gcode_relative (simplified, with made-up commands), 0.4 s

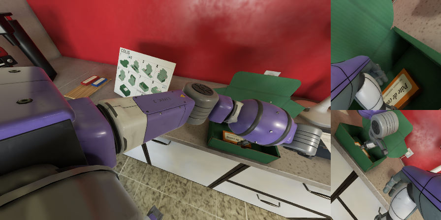R 401 -315 1043, 17 -9 -98, 80 59 9, 50, tips 15 14 125, 21 79 126, 4 79 125, -13 80 121. L 542 -23 930, -13 32 -94, -93 -38 0, 56, tips 16 -11 125, 20 -83 125, 5 -82 126, -13 -77 121. Base. Head 42 46. Camera 113 54 1385, 52 46 -72, 67 -74 0

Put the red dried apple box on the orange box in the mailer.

T1 G91 G1 X0.0 Y0.0 Z0.0 A0.0 B0.0 C0.0 S50.2
T2 G91 G1 X-11.2 Y18.4 Z72.5 A-0.1 B-0.2 C-1.6 S73.5
T2 M100 (thumb) 0.0 9.1 0.2
T2 M100 (index) 1.0 -7.3 0.0
T2 M100 (middle) 0.0 -7.6 -0.1
T2 M100 (ring) 0.1 -13.8 0.0
